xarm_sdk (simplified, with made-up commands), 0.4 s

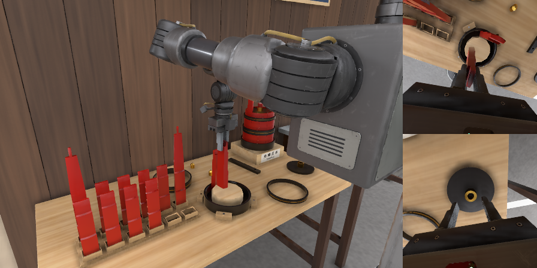R 498 -468 76, -1 0 -100, -1 -100 0, 54. L 484 75 263, 0 0 -100, 15 -99 0, 16. Base. Camera -191 620 631, 78 -52 -35, -56 -83 0
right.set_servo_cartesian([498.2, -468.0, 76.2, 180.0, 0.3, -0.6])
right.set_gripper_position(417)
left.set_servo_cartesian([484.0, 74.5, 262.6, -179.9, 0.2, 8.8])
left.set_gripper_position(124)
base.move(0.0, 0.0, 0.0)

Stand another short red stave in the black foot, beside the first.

right.set_servo_cartesian([498.1, -467.8, 76.1, 180.0, 0.3, -0.6])
left.set_servo_cartesian([530.8, -0.4, 261.0, -180.1, -0.1, 47.3])
left.set_gripper_position(72)
